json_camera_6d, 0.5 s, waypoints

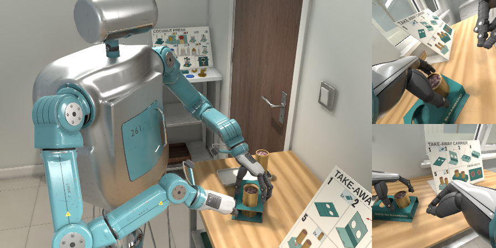R 126 251 1113, 30 39 87, 90 18 -39, 0, tips 16 38 125, 17 50 125, 6 44 74. L 215 233 1231, -3 98 21, -81 -15 57, 82, tips 15 3 125, 21 -95 126, 4 -95 126. Base. Camera 843, -1 -89 -45
{"right": {"position": [0.126, 0.251, 1.113], "rotation": [0.315, -0.902, 0.297, 0.900, 0.185, -0.395], "gripper": 0.000, "thumb": [0.016, 0.038, 0.125], "index": [0.017, 0.050, 0.125], "middle": [0.006, 0.044, 0.074]}, "left": {"position": [0.215, 0.233, 1.231], "rotation": [-0.590, 0.150, -0.793, -0.807, -0.148, 0.572], "gripper": 0.082, "thumb": [0.015, 0.003, 0.125], "index": [0.021, -0.095, 0.126], "middle": [0.004, -0.095, 0.126]}, "base": [0.000, 0.000, 0.000]}

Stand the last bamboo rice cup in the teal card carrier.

{"right": {"position": [0.126, 0.251, 1.113], "rotation": [0.315, -0.901, 0.297, 0.900, 0.185, -0.395], "gripper": 0.000, "thumb": [0.015, 0.041, 0.124], "index": [0.018, 0.053, 0.125], "middle": [0.006, 0.044, 0.073]}, "left": {"position": [0.215, 0.216, 1.223], "rotation": [-0.590, 0.150, -0.793, -0.807, -0.148, 0.572], "gripper": 0.084, "thumb": [0.015, 0.003, 0.124], "index": [0.021, -0.096, 0.126], "middle": [0.004, -0.096, 0.126]}, "base": [0.000, 0.000, 0.000]}
